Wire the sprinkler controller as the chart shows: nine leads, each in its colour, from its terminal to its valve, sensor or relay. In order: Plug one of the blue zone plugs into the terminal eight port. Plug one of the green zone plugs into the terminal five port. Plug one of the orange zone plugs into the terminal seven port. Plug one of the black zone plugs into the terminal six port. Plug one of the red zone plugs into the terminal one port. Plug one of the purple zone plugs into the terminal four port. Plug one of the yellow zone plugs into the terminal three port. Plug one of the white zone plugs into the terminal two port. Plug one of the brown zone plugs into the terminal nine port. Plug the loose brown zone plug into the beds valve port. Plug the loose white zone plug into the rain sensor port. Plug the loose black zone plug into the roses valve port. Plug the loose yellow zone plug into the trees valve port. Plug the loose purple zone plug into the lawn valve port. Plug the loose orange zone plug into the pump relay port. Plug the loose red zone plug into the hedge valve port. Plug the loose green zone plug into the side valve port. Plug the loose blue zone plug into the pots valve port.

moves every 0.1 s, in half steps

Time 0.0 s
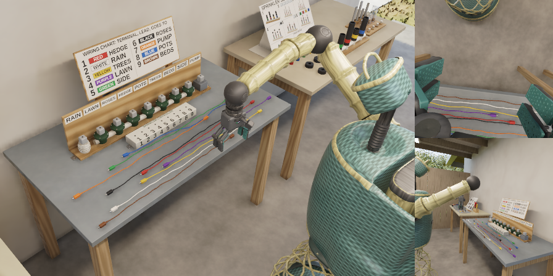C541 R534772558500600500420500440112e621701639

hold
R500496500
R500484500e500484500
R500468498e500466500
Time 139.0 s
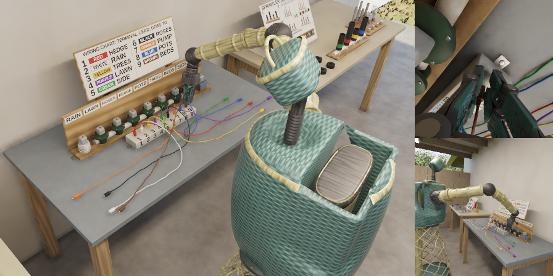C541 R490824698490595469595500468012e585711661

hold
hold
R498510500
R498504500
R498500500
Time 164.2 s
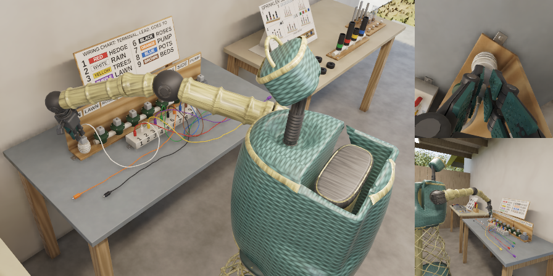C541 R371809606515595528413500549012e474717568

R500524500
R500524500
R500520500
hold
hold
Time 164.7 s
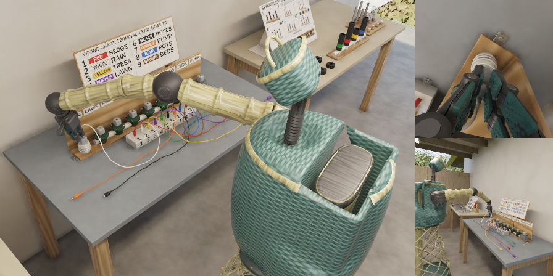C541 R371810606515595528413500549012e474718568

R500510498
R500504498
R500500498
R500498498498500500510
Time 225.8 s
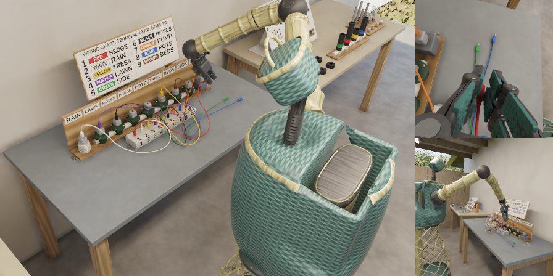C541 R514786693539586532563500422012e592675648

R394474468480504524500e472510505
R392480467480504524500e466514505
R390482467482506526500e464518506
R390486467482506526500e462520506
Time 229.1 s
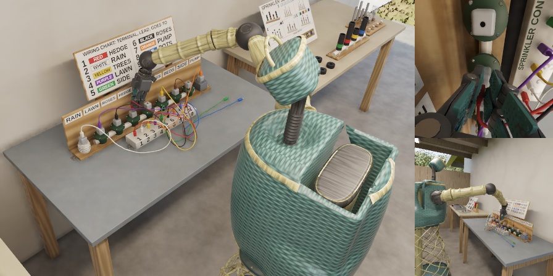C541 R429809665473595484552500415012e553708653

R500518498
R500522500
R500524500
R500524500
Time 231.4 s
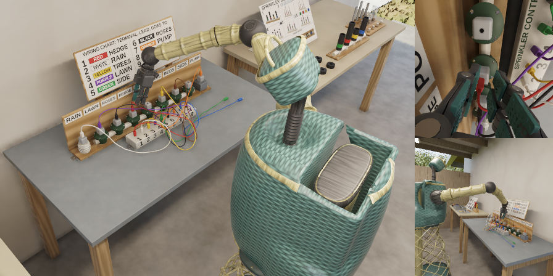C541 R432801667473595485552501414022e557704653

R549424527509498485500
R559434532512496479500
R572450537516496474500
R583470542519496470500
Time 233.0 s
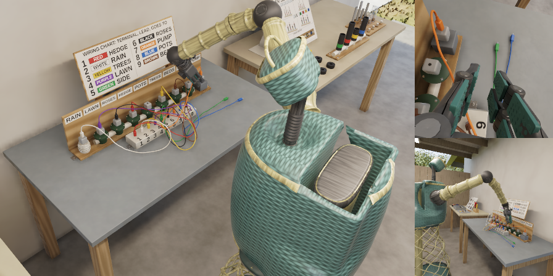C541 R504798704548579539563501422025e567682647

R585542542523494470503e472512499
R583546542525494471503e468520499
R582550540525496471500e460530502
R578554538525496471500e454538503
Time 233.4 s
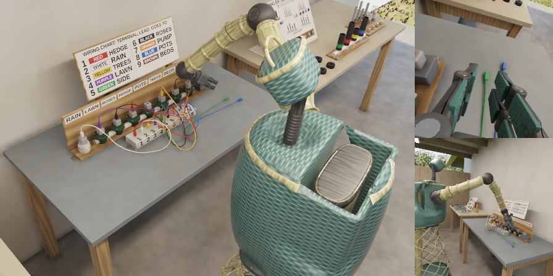C541 R522808713561559553566500424028e561685647

R572558535525494471500e450548505
R563562532523494474500e448560505
R555564527520496478500e450564505
R540558518517496484500e458562506
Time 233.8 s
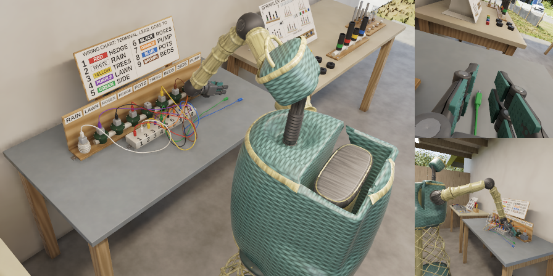C541 R536820720568538563568500427028e551697649

R525548510511496489500e470550505
R510532503505498493500
R504518500
R500506498
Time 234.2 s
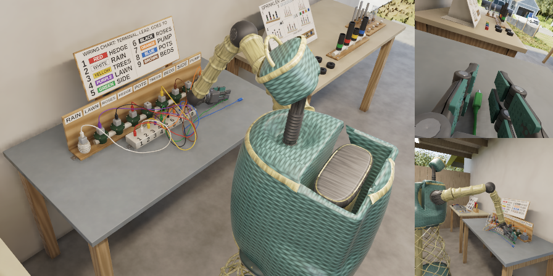C541 R539828722569531566569500428028e546705649

R502502498
hold
hold
R500502500
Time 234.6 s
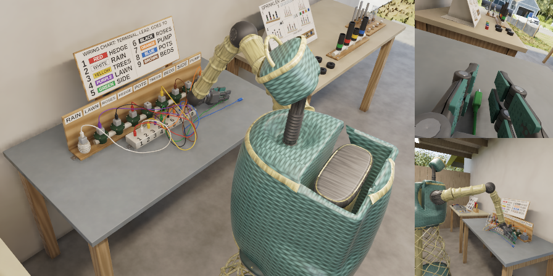C541 R539828722569531566569500428028e546705649

R500506500
R500512500
R500514500
R500514498
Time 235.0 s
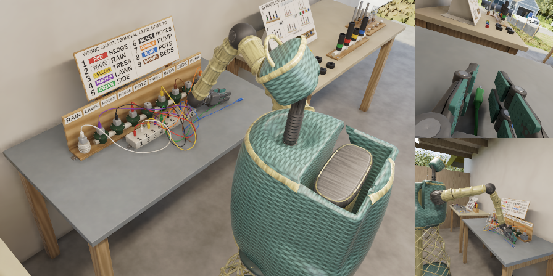C541 R539831722569531566569500428028e545707650

R500514498
R500510498
R500506500
hold
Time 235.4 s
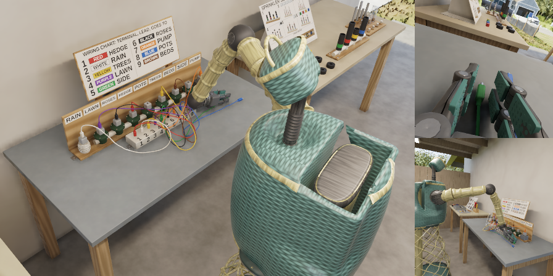C541 R539833722569531566569500428028e544709650

R500500498
R500498498500500500472
hold
hold
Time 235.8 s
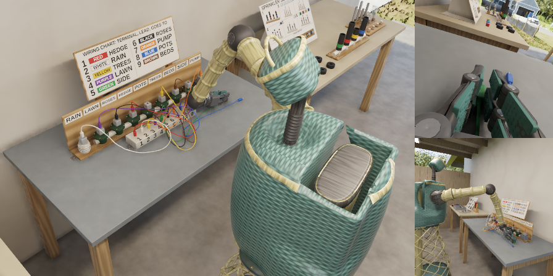C541 R539833722569531566569500428012e544709650

hold
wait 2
R498492498
R498482498498498502500e516482502
R498466498493498509500e539458504
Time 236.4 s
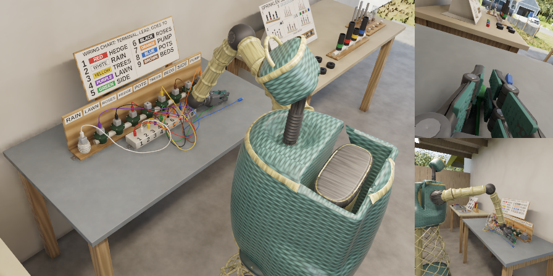C541 R539832722568532566569500428012e545708650

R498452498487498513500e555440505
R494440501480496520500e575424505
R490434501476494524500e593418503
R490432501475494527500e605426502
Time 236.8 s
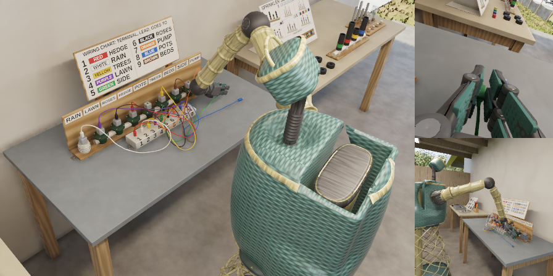C541 R538820722561549563572500430012e561692651

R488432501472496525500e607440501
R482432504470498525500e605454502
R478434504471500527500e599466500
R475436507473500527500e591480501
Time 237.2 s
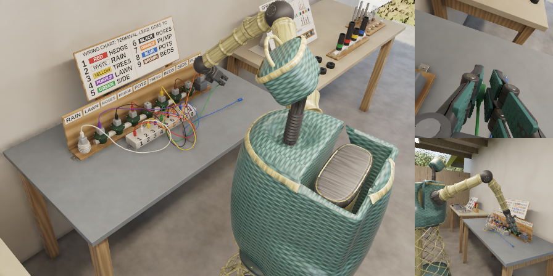C541 R534806723547572551573500432013e583682651

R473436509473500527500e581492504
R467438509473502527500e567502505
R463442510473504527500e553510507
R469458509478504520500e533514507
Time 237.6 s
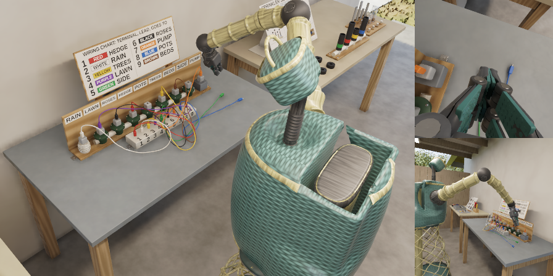C541 R527793724532589534572501431000e597681651

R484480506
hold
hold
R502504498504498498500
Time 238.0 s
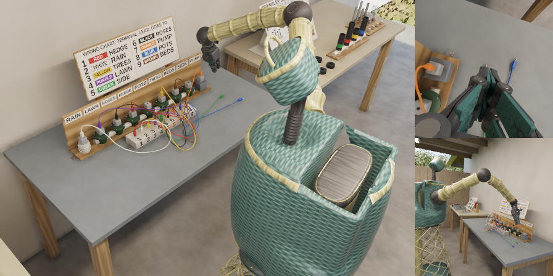C541 R525791725528591529572500430000e599682652

R504510500505498493510
R506522499511496489507
R508532501519494484508
R510542501524490480500
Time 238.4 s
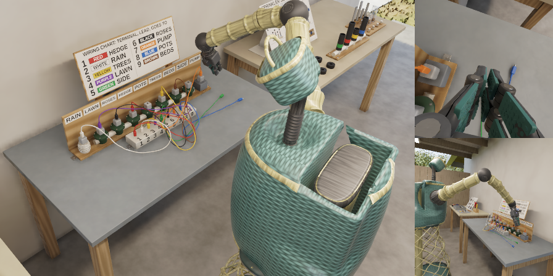C541 R526796726534586538574500432004e593681651

R510544501528490475510e433500495
R512546501528490475500
R514548503528490477504
R514548503530490479500
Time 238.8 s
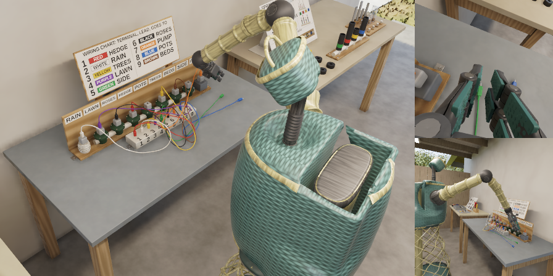C541 R529806727544570556579500438018e578682650

R512548501530488479504e419526496
R510548501530488479500e421536498
R512548501530490479504e419546498
R512548501528492481500e423550498
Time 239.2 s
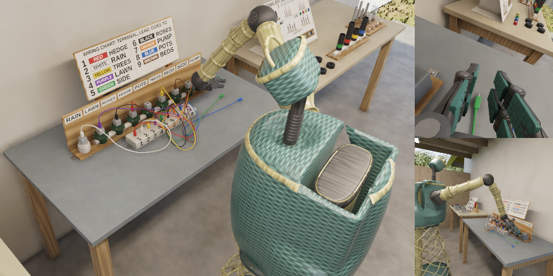C541 R532816727548548573583500445027e561689649

R512548501526492483500e434554499
R508542499519492488500
R506536499513494493500
R504526500
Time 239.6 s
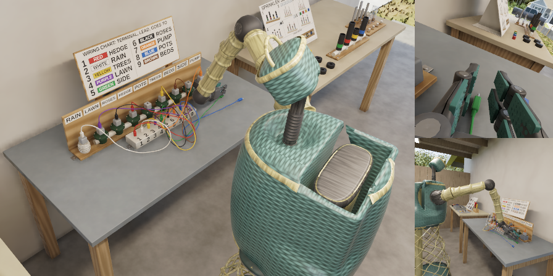C541 R534825728548533581586500449026e550699649

R502516498
R500506498
hold
hold
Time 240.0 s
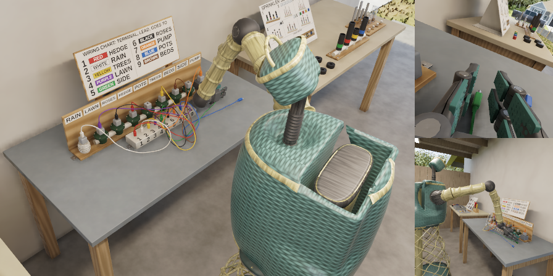C541 R534828728548531582586500449026e548702649

hold
R500500500500504500500
R498504500500506500500
R498512498500508498500
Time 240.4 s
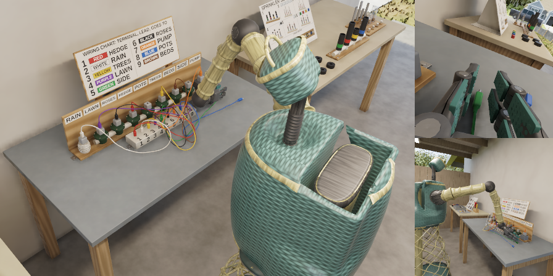C541 R534829728550531581585500447026e548702649

R498516498500508498500
R498516498500506500500e496522504
R498514498500504502500
R500510498
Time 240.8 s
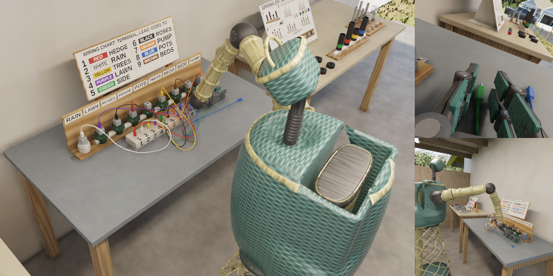C541 R534832728554531578583500444026e546707650

R500506500
hold
hold
R500498498500500500473
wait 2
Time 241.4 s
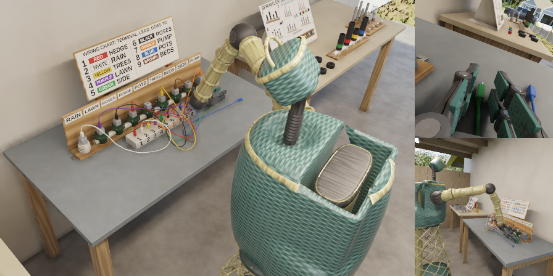C541 R534833728554531578582500443026e546708650

hold
hold
hold
hold
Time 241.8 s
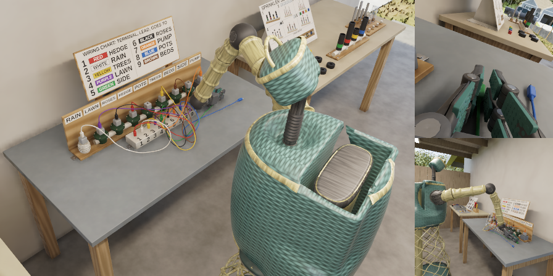C541 R534833728554531578582500443012e546708650

hold
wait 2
R500492500
R500482498498500502500
R498468498490496505500
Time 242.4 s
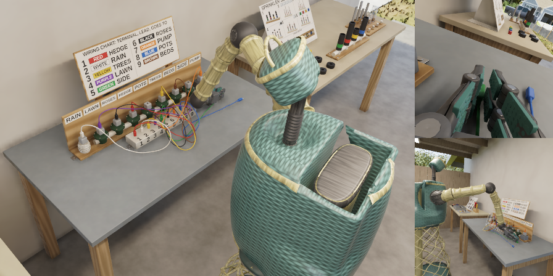C541 R534831728553533578583500444012e547706650

R496456498485492510500e551442503
R496446498479490514500e577428504
R494442499474488517500e593422503
R492440499468488517500e600426500
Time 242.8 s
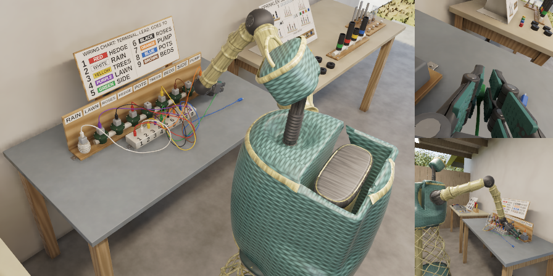C541 R533820728542551575587500451012e561691650

R490438499466490518500e604436498
R488440499466492519500e602450498
R486442501466494519500e596462498
R482442504466498518500e588476499
